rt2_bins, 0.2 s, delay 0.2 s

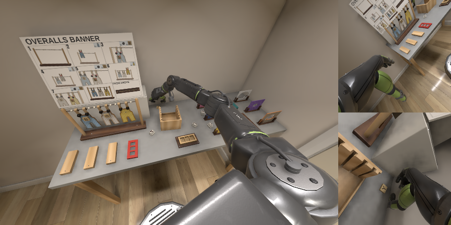R 683 -284 54, 30 -16 -94, 45 89 -1, 21, tips 17 22 106, 17 72 108, 6 44 74, -10 40 66, -21 39 59. L 328 483 239, 0 -1 -100, -81 58 -1, 96, tips 15 12 123, 21 -106 124, 4 -106 125, -13 -107 122, -28 -104 102. Base. Head -30 44. Camera 94 -39 563, 62 -36 -70, -49 -87 0

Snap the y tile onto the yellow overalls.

0 128 128 128 128 128 128 199 128 128 128 128 128 128 128 128 128 128 128 128 128 128 128 128 128 128 128 128 128 0 128 128 128 128 128 128 128 128 128 128 128 128 128 128 128 128 128 128 128 128
